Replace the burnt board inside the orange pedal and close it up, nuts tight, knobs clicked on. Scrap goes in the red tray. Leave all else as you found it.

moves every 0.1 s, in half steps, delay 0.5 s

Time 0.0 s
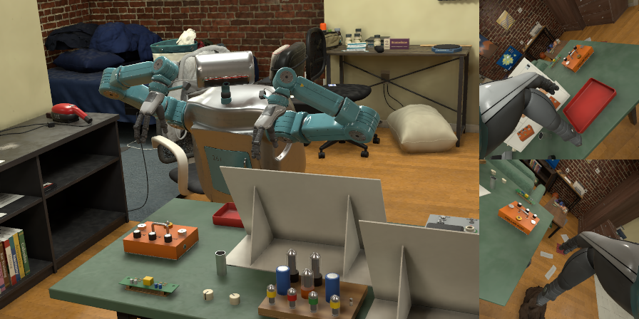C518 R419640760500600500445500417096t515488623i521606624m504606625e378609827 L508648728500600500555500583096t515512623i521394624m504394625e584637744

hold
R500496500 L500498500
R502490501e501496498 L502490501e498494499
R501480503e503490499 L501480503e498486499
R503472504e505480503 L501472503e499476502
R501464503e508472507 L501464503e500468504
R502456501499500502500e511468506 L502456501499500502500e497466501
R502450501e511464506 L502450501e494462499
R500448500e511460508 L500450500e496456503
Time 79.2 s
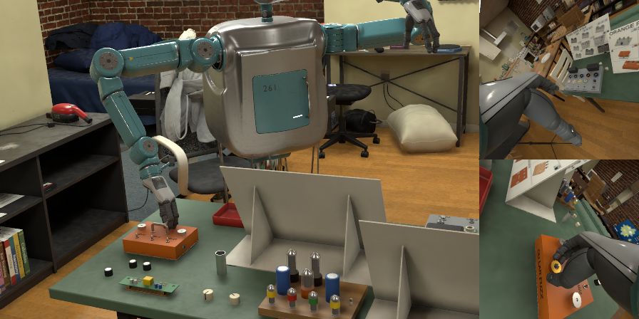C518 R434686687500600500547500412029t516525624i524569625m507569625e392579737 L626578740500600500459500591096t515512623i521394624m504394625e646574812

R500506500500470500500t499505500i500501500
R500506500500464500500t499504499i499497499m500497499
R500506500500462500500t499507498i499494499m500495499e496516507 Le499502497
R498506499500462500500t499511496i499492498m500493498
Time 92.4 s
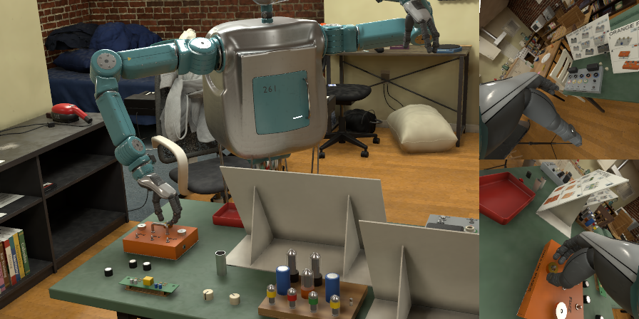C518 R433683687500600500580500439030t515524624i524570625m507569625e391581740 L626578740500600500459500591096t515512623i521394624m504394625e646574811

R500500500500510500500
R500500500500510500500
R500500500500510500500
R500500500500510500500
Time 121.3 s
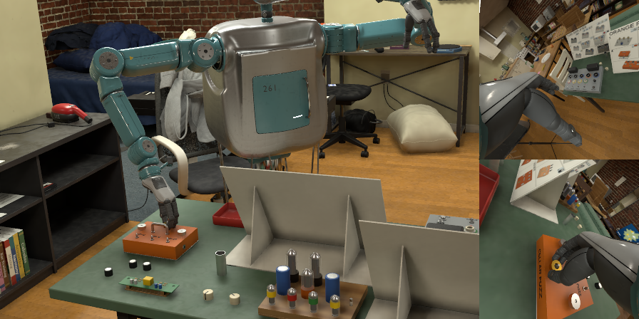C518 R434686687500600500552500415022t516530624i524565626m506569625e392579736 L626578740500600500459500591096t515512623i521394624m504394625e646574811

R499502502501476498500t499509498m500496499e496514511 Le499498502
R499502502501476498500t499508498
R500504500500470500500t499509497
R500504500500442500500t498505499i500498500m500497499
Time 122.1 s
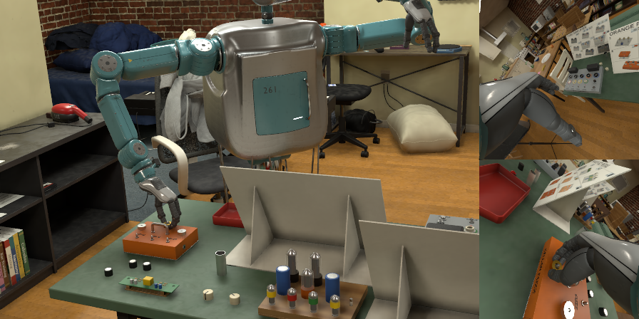C518 R433686687500600500579500439018t517532624i523564625m506566625e392582738 L626578740500600500459500591096t515512623i521394624m504394625e646574811

R501504498502398501500t498510497i500496499m500494498
R502502496502398501500
R503502499502398501500
R503502499500398500500
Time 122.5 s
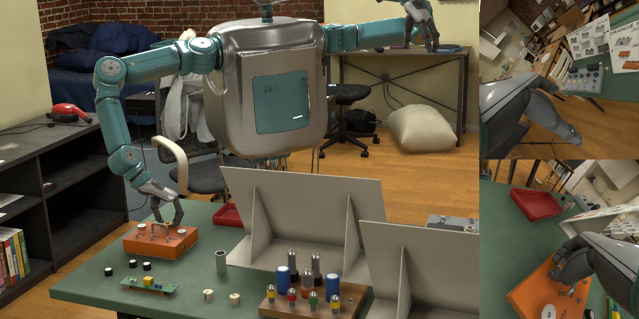C518 R433686687500600499600500503018t516531624i524564625m506566625e397586729 L626578740500600500459500591096t515512623i521394624m504394625e646573812

R504504500500398500500e549510456
R504504500500398500500
R504502500501408503500
R504502500501444503500
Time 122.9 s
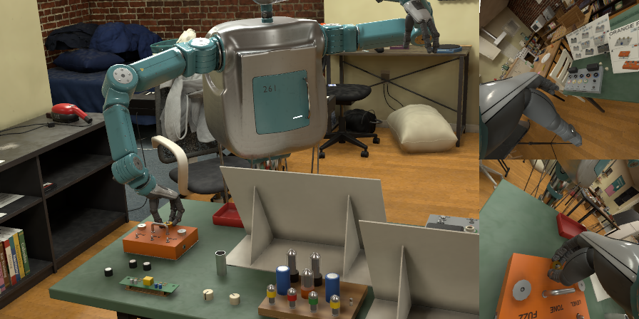C518 R433686687500600500571500570018t517531624i524562625m507565625e407590716 L626578740500600500459500591096t515512623i521394624m504394625e646574811

hold
hold
Rt496511497i499499499
R504498502
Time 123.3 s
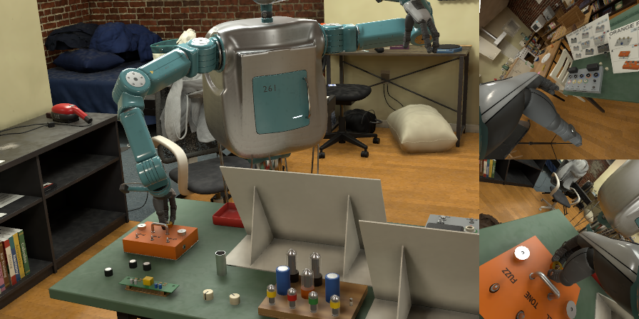C518 R433686686500600500507500600018t517531624i524562625m507565625e415591709 L626578740500600500459500591096t515512623i521394624m504394625e646574811

R504492502
hold
hold
hold
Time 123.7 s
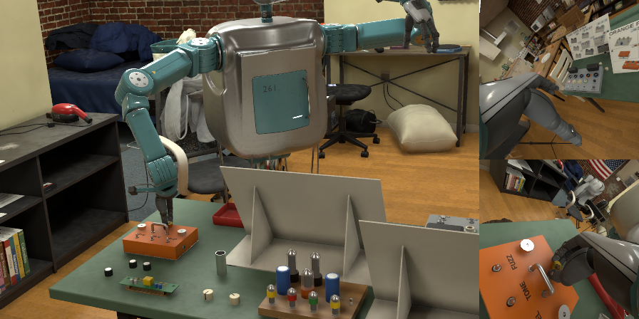C518 R433686686500600500499500600018t517531624i524562625m507565625e416592708 L626578740500600500459500591096t515512623i521394624m504394625e646574811

R505498503501500498500
hold
R503498504500500500500
hold
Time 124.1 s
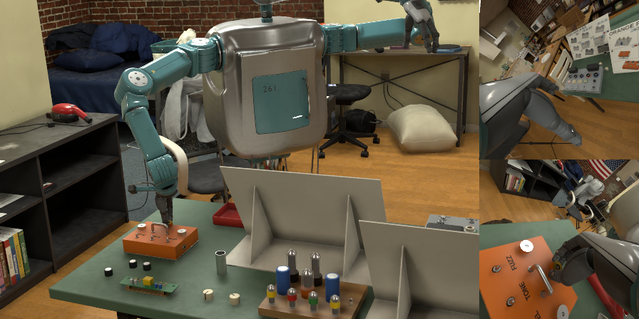C518 R433685686500600500499500600018t515531624i524563624m507565625e416591709 L626578740500600500459500591096t515512623i521394624m504394625e646574811

hold
R505500503
Re493514508
Re486524517
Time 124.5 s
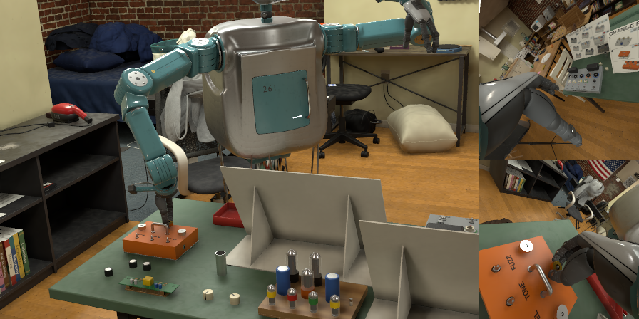C518 R433685686500600500498500600018t515531624i524563624m507565625e416591709 L626578740500600500459500591096t515512623i521394624m504394625e646574811

Re490526515
Re489524517
Rt499511497i500499500m499494497e491524516
Re491524516
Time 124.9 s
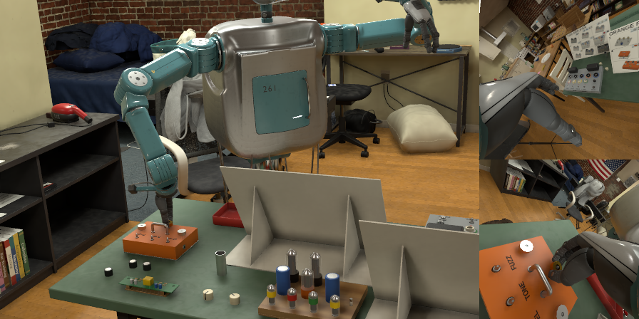C518 R433685686500600500498500600018t515531624i524563624m507565625e415592709 L626578740500600500459500591096t515512623i521394624m504394625e646574811

Re494524515
Re494526515
Re494526515
Re496528516
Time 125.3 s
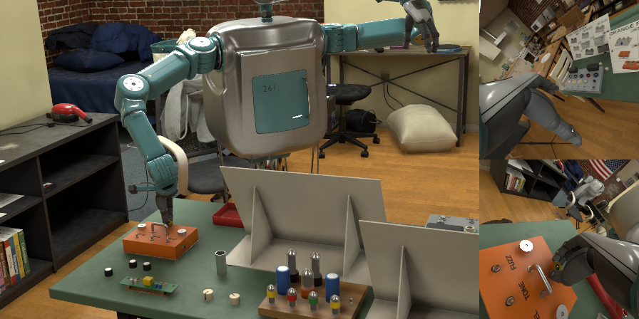C518 R433685686500600500498500600018t515531624i524563624m507565625e413597713 L626578740500600500459500591096t515512623i521394624m504394625e646574811

Re499528515
Re500528516
Re500530516
Re502532517
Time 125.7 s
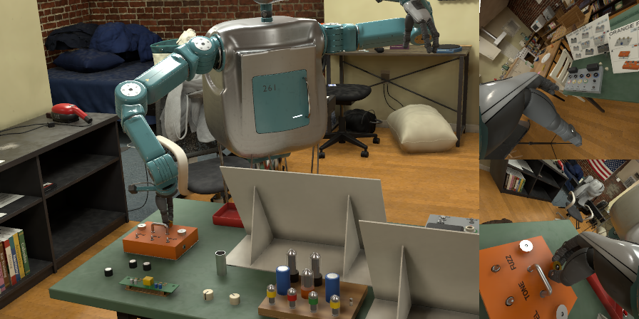C518 R433685686500600500498500600018t515531624i524563624m506565624e412602716 L626578740500600500459500591096t515512623i521394624m504394625e646574811

Re504534518
Re507536517
Re510538519
Re513540518
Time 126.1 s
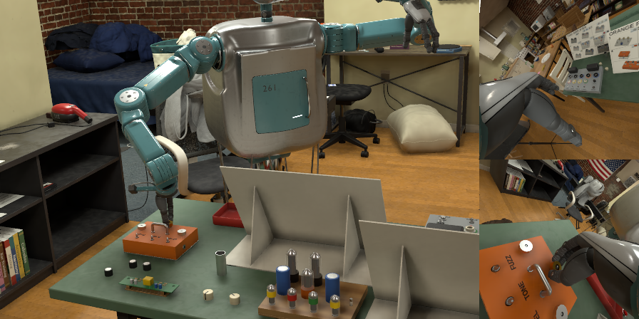C518 R433685686500600500498500600018t515531624i524563624m506565624e412607718 L626578740500600500459500591096t515512623i521394624m504394625e646574812

Re515540518
Re513532514
R501500503
hold
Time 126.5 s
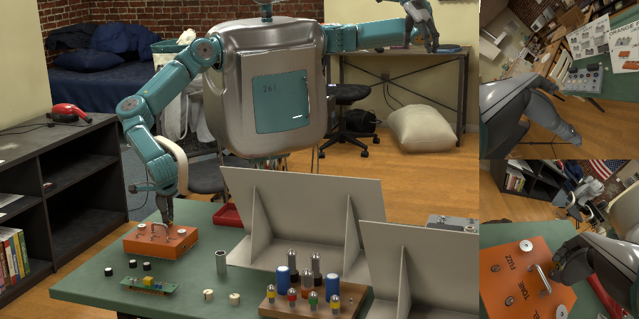C518 R433685686500600500498500600018t515531624i524563624m506565624e413616722 L626578740500600500459500591096t515512623i521394624m504394625e646574811

hold
R504476502500504500500e489486499
R507456504500510500500e477468497
R519452508500538500500e468458501
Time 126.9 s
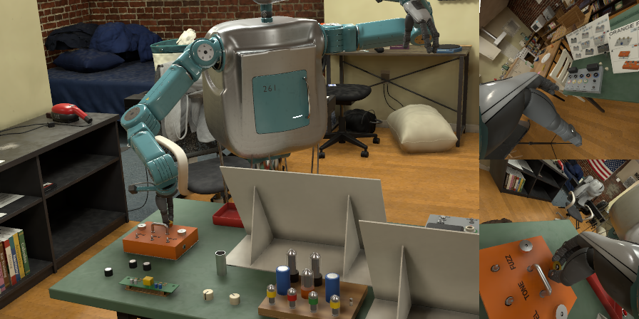C518 R433685686500600500498500600018t515531624i524563624m506565624e415621725 L626578740500600500459500591096t515512623i521394624m504394625e646574811

R528462511500568500500e465466510
R536478513500586500500t500511497i500499500m500492497e466480525
R541492513500592500500e464488537
R541498513500594500500
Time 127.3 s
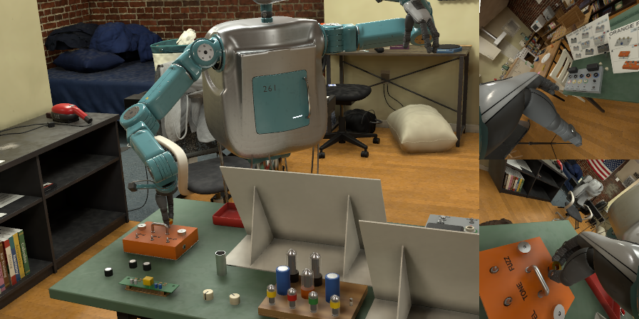C518 R434682686500600500500500600018t515531624i524563625m506565624e415620725 L626578740500600500459500591096t515512623i521394624m504394625e646574811

R542500514501596498500
R542498511501596498500
R542498511500596500500
R543498512500594500500
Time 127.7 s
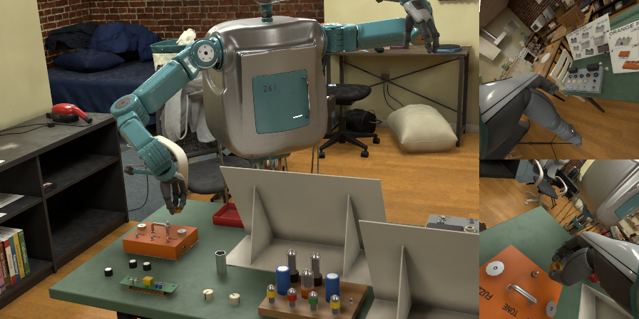C518 R442676689500600500555500584018t514532624i524563625m506566624e406613729 L626578740500600500459500591096t515512623i521394624m504394625e646574812

R542502514498594499500e474492565
R537520511498588499500
R532540508498574499500
R522558505499546497500t501510497
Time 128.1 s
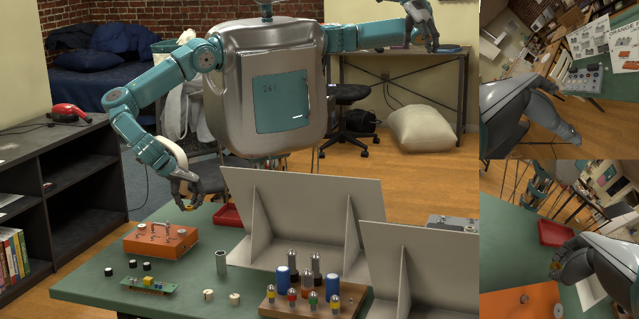C518 R451676692499600500596501529018t514532624i524563625m506566624e397608741 L626578740500600500459500591096t515512623i521394624m504394625e646574811

R510570503499520497500
R501572498
R500562500
R500544500
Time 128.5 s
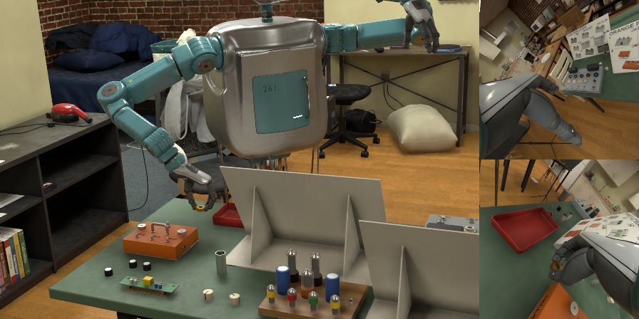C518 R459680695499600501595501468018t514532624i524563625m506566624e393609752 L626578740500600500459500591096t515512623i521394624m504394625e646574811

R500528500
R500514500
hold
hold
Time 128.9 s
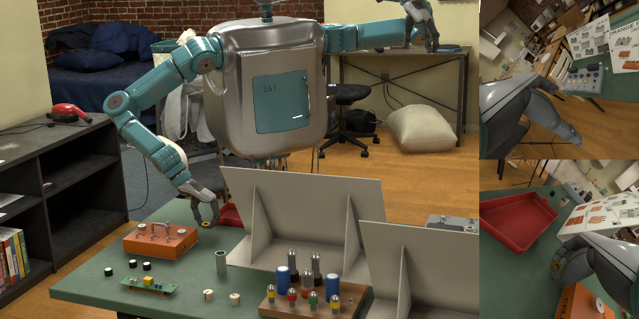C518 R460693695500600501592500460018t515532624i524563625m506566624e397616754 L626578740500600500459500591096t515512623i521394624m504394625e646574811

R499504502500498500500t500508498m500494498
Rt500503499i500499500m500498499
Rt500499500i500501500m500501500
R497504501500502500500t500498500i500502500m500501500
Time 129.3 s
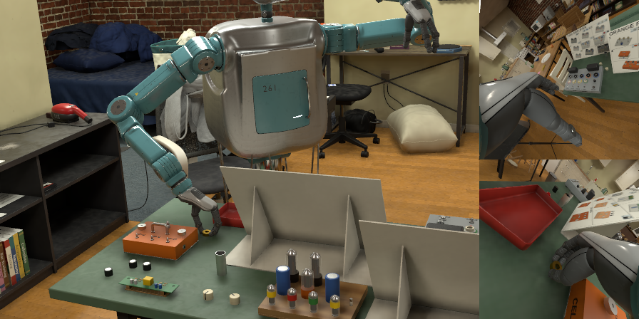C518 R460698695500600500592500460018t516532624i524563625m506566624e399620754 L626578740500600500459500591096t515512623i521394624m504394625e646574811

R497500501t500498500i500503500m500501500
R499494502t500497500i500503500m500502500
R500482500t500495500i500504500m500504500
R500472500m500503500
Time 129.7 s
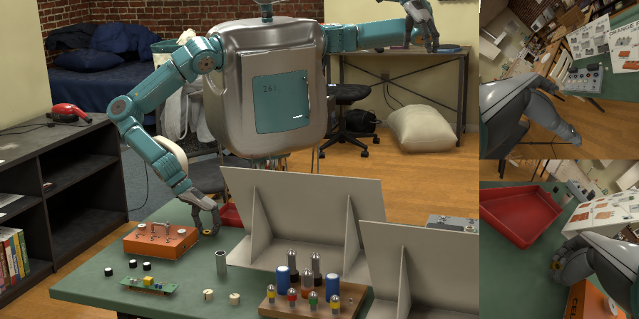C518 R460698695500600500592500461019t516531624i524564625m506567625e399620754 L626578740500600500459500591096t515512623i521394624m504394625e646574811

R500468500t500495500i500503500m500501500
R500466500
R500448500
R498432499500504500500t500498501
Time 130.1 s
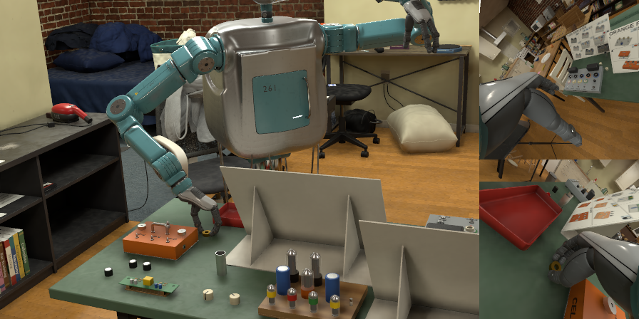C518 R460696695500600500592500460025t516528624i524567625m506570625e398619754 L626578740500600500459500591096t515512623i521394624m504394625e646574811

R492430489500522500500
R485442478500544500500
R476466469500568500500e511538551
R469488460500584500500e530572557
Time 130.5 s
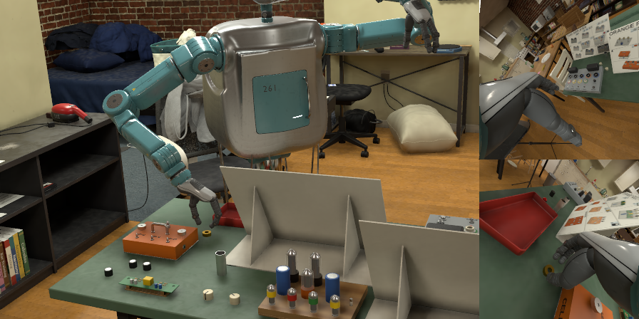C518 R460688695500600500592500460032t516524624i524570625m506571625e395613754 L626578740500600500459500591096t515512623i521394624m504394625e646574811

R466498459500590500500e548586549
R468500458500590500500
R468500458499590502500
R468502458499590502500
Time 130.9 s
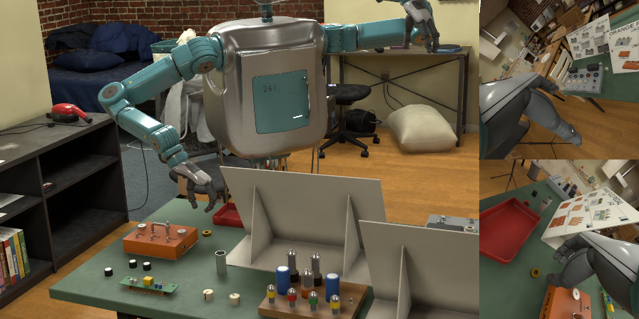C518 R458676692500600500580500440033t515522625i524570625m506571625e393610757 L626578740500600500459500591096t515512623i521394624m504394625e646574811

R470502459499588502500
R473502462500584500500
R478504470500568500500
R486508479501546503500
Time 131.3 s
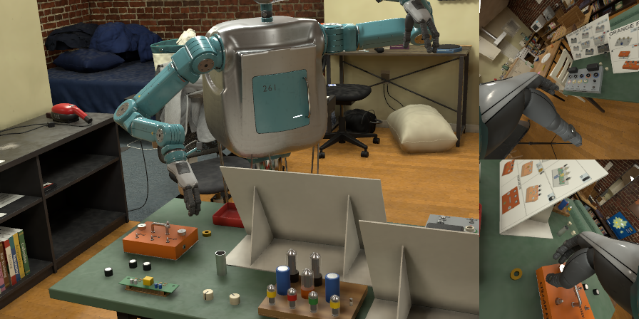C518 R451675683501600501527500404033t515522625i524570625m506571625e402626767 L626578740500600500459500591096t515512623i521394624m504394625e646574812

R495506488501524503500
hold
hold
hold
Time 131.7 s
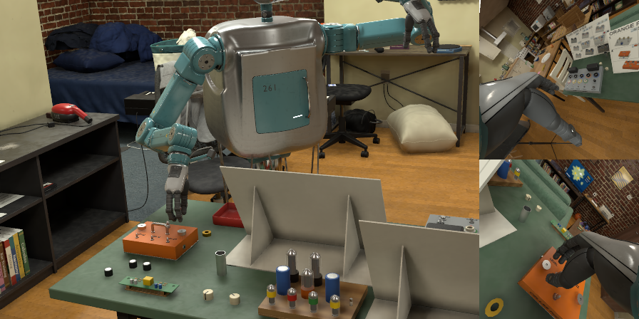C518 R443676674501600500460500408033t515522625i524570625m506571625e421643761 L626578740500600500459500591096t515512623i521394624m504394625e646574812

hold
hold
hold
R506516497t500501500
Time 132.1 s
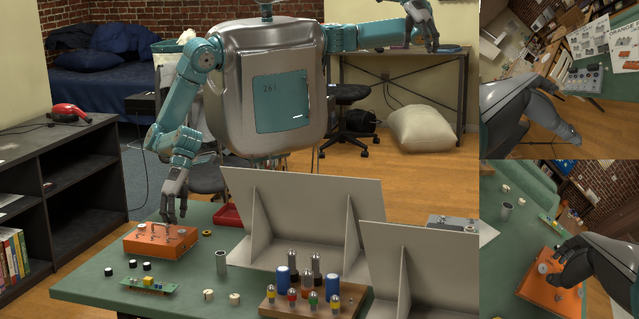C518 R443676673500600500450500413033t515522625i524570625m506571625e424645759 L626578740500600500459500591096t515512623i521394624m504394625e646574812

R513532493
R511536492
R507532495
R503528499
R502524501
R500514500
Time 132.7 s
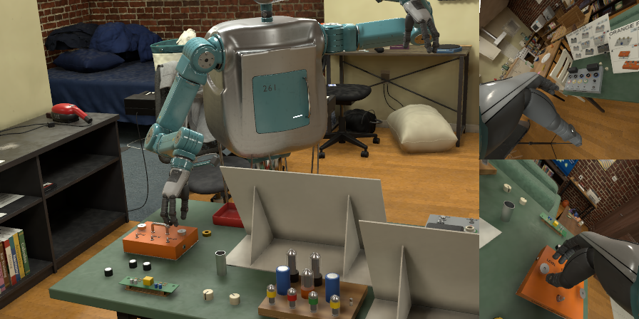C518 R444680672500600500450500413033t516523625i524570625m506571625e426645759 L626578740500600500459500591096t515512623i521394624m504394625e646574812

R500506500
hold
hold
hold
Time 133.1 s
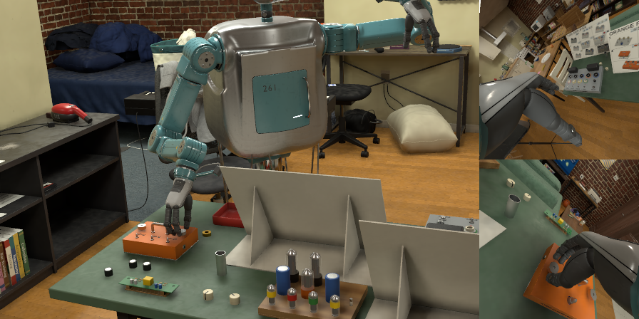C518 R445686672500600500450500413032t516523625i524570625m506571625e428646760 L626578740500600500459500591096t515512623i521394624m504394625e646574812

hold
R500502500500498500500t500502500
Rt500506500i500495501m500494501
R498502499500498500500i500490501m500490501
R497502501500496500500t500506500i500493500m500493500
R499502502500494500500t500505500i499494500m500494500
R499502502500494500500t500504499i499497499m500498499
R500502500500494500500t500509497i499495498m500495497
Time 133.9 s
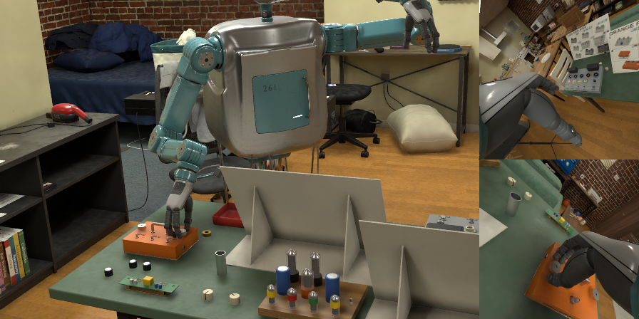C518 R445686671500600500451500413032t515524625i524570625m506571625e428646760 L626578740500600500459500591096t515512623i521394624m504394625e646574812

R500504500500488500500t500514495i499493497m500493496
R499502502500454500500t500515496i499493498e444468506
R497502501500418500500t500515496i499492498m500493498
R497502501500402500500
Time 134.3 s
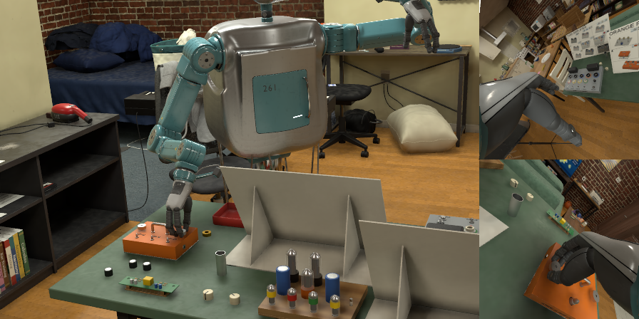C518 R445686671500600500454500411019t516529625i524563626m506563626e426646760 L626578740500600500459500591096t515512623i521394624m504394625e646574812

R499502502500400500500
R499504502500406500500m499492497
R499504502501412498500
R496504503503418499500e463406430
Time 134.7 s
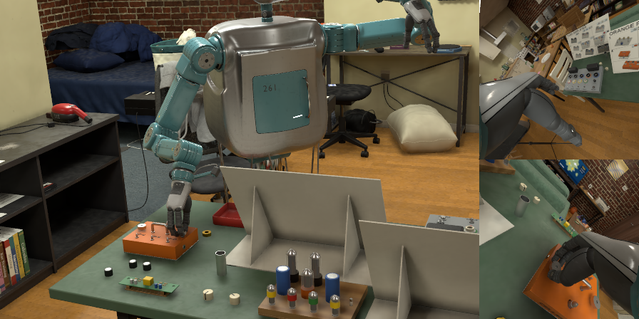C518 R445686671500600500476500403017t516530624i524562625m506562625e415639761 L626578740500600500459500591096t515512623i521394624m504394625e646574811

R495504502502424501500
R496504500500428500500
R496504500500418500500
R496504500500406500500
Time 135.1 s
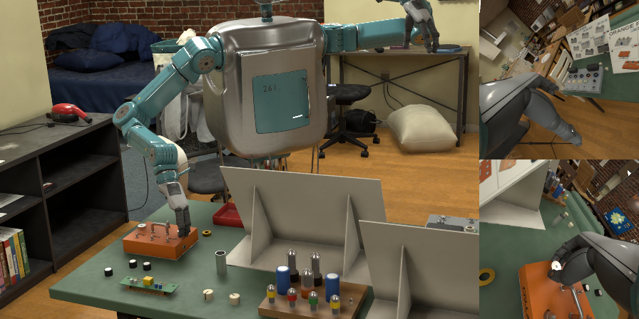C518 R445686672500600500545500411016t516530624i524561625m506562625e398617751 L626578740500600500459500591096t515512623i521394624m504394625e646574811

R496504500500398500500
R497504501500396500500
R498504499502396501500t498513496
R496504498502396501500
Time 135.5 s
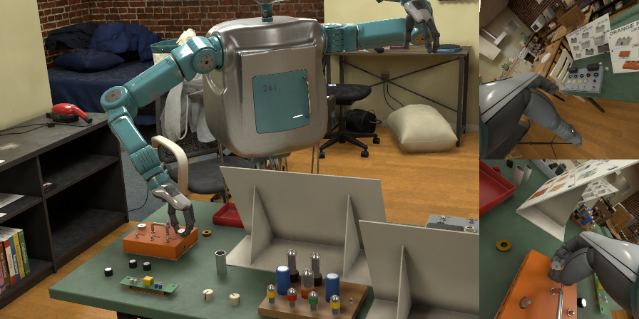C518 R445686671500600500586500448016t516531624i524561625m506562625e399613741 L626578740500600500459500591096t515512623i521394624m504394625e646574812

R498504499501396503500
R498504499499398502500
R498502499499428502500
R498502499501468503500
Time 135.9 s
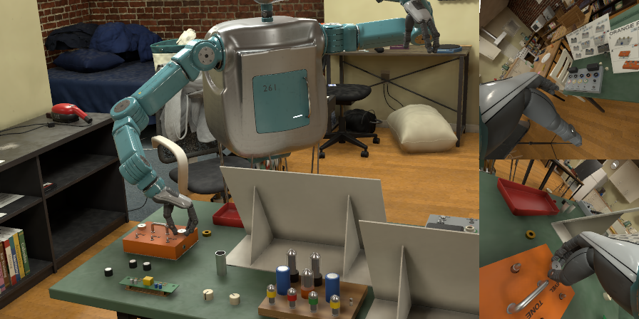C518 R445686671501600500598499520016t516531624i524562625m506562625e411619727 L626578740500600500459500591096t515512623i521394624m504394625e646574812

hold
R498502499500498500500
hold
hold
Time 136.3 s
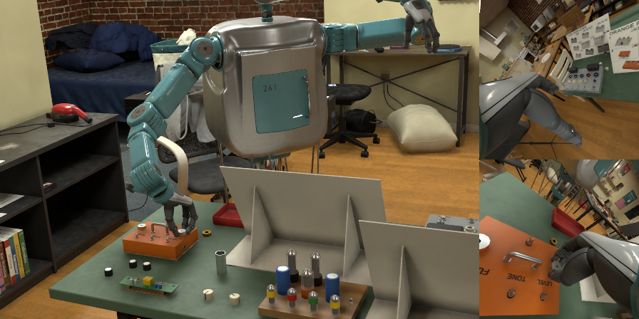C518 R445686671501600500560500580016t515531624i524561625m506562625e425618715 L626578740500600500459500591096t515512623i521394624m504394625e646574812

Rt500512496i499494498m500493497
R498500499500502500500t500506498i499497499m500497498
R498494499500508500500t500499500i500501500m500501500
R500486500499514502500i500501500
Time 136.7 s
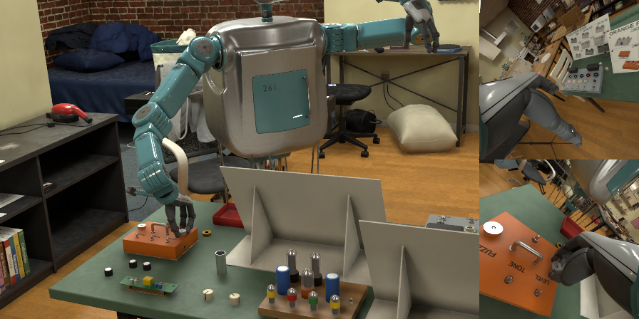C518 R445686671500600500554500584016t515531624i524561625m506562625e426618714 L626578740500600500459500591096t515512623i521394624m504394625e646574812

R502482501499524502500t500498500i500502500m500501500
R502484501500538500500t500498500i500502500m500501500
R499490502501564498500t500496500i500504500m500504500
R499498502501588498500t500496500i500506500m500505500
R499500502500600500500e425490571
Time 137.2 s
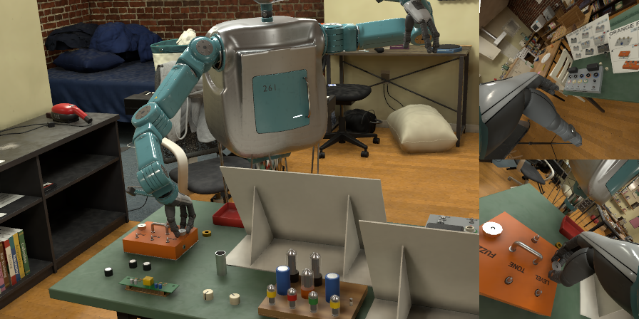C518 R444686671500600500557500582019t515529624i524562626m506564626e424618715 L626578740500600500459500591096t515512623i521394624m504394625e646574812

R500500500500604500500
R502498501498604499500
R502498501498602499500
R502500501499592497500
